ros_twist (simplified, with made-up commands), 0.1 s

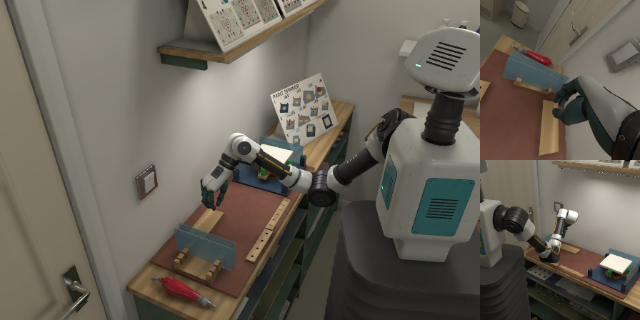R 541 -229 150, 9 2 -100, 64 77 7, 10, tips 15 34 124, 24 59 125, 7 59 126, -10 40 66, -21 39 59. Base. Camera 331 759 970, 10 -84 -54, -99 -12 -1

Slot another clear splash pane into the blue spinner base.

twist: {linear: {x: 0.027, y: 0.202, z: -0.002}, angular: {x: 0.07, y: 0.09, z: 0.53}}
gripper: {position: 0.010}
thumb: {thumb_x: 0.000, thumb_y: 0.000, thumb_z: 0.000}
index: {index_x: 0.000, index_y: 0.000, index_z: 0.000}
middle: {middle_x: 0.000, middle_y: 0.000, middle_z: 0.000}
ring: {ring_x: 0.000, ring_y: 0.000, ring_z: 0.000}
little: {little_x: 0.000, little_y: 0.000, little_z: 0.000}
cmd_vel: {linear: {x: 0.000, y: 0.000}, angular: {z: 0.00}}
